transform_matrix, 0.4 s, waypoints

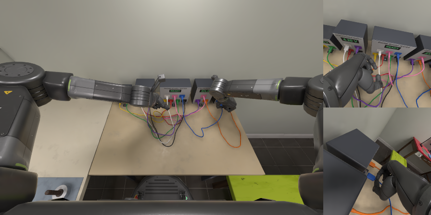R 513 -365 825, 7 1 -100, 2 -100 -1, 0, tips 18 38 106, 19 52 109, 7 45 63, -11 43 56, -22 42 51. L 461 -28 911, -3 -67 -74, -87 -35 35, 8, tips 18 -30 107, 18 -64 108, 7 -43 74, -10 -40 66, -21 -39 59. Base. Head 0 50. Camera 87 -1 1383, 61 0 -79, 0 -100 0
right matrix: 0.997 0.024 0.071 0.513 0.024 -1.000 0.012 -0.365 0.071 -0.010 -0.997 0.825; gripper: 0.000; thumb: 0.018 0.038 0.106; index: 0.019 0.052 0.109; middle: 0.007 0.045 0.063; ring: -0.011 0.043 0.056; little: -0.022 0.042 0.051
left matrix: 0.490 -0.871 -0.027 0.461 -0.656 -0.348 -0.669 -0.028 0.574 0.345 -0.742 0.911; gripper: 0.008; thumb: 0.018 -0.030 0.107; index: 0.018 -0.064 0.108; middle: 0.007 -0.043 0.074; ring: -0.010 -0.040 0.066; little: -0.021 -0.039 0.059
base: 0.000 0.000 0.000
head: 0.001 0.873

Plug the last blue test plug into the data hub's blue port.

right matrix: 0.995 0.042 0.093 0.521 0.044 -0.999 -0.016 -0.365 0.092 0.020 -0.996 0.825; thumb: 0.020 0.052 0.098; index: 0.022 0.038 0.099
left matrix: 0.490 -0.871 -0.027 0.461 -0.657 -0.349 -0.669 -0.028 0.573 0.345 -0.743 0.911; thumb: 0.017 -0.030 0.106; index: 0.017 -0.064 0.108; middle: 0.007 -0.043 0.073
